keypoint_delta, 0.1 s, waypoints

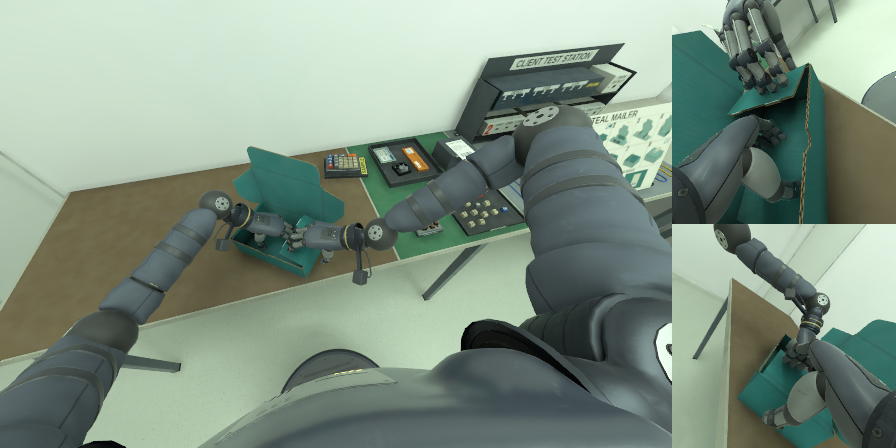R -77 541 293, -40 91 9, -89 -41 20, 79, tips 15 0 125, 21 94 126, 4 94 126, -12 95 121, -28 94 108. L -183 606 361, 1 100 1, -99 1 -14, 66, tips 16 -7 124, 21 -89 125, 4 -88 126, -13 -89 121, -28 -91 109. Base. Head -15 54. Camera 1425, 0 81 59, 100 0 0

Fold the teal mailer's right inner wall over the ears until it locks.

R505504520491498496496499462t500500499i500500499m500500499l500502500 L499515500503498497493500497t502493501i500500500m499496501r500500500l500500500 B500500500 E504499
